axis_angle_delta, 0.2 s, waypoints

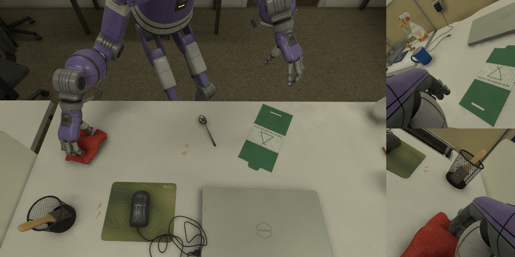R 272 -553 25, 1 -1 -100, 68 -73 1, 50, tips 15 15 125, 21 79 126, 4 80 125, -12 77 122. L 465 130 142, 0 0 -100, -100 0 0, 96, tips 15 12 123, 21 -106 124, 4 -106 125, -13 -107 122. Base. Camera 782 -432 718, -43 28 -86, 55 83 -1

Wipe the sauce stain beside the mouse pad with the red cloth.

right position: -0.1 0.1 -0.5; rotation: 0.82 0.57 -0.08 0.9; gripper: 4.2; thumb: 0.0 0.4 0.0; index: 0.0 -0.5 0.0; middle: 0.0 -0.5 0.0; ring: 0.0 -0.5 0.0
left position: 0.0 0.0 0.0
base: 0.0 0.0 0.0
